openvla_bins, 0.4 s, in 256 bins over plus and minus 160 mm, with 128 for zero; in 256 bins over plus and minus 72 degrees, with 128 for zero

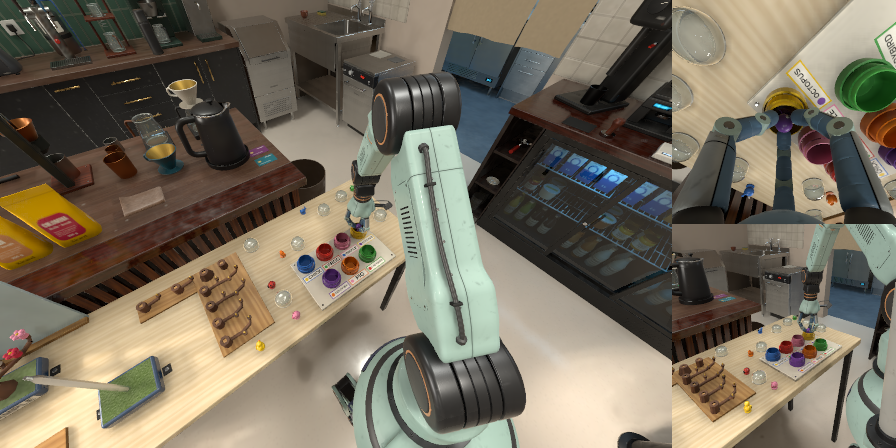R 87 4 887, 1 62 78, -58 64 -50, 18, tips 0 -16 146, 16 9 146, -15 8 147. Base. Camera 754, 0 -62 -78

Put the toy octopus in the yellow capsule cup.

128 128 128 128 128 128 31 128 126 129 130 129 129 126 129 129 128 128 128
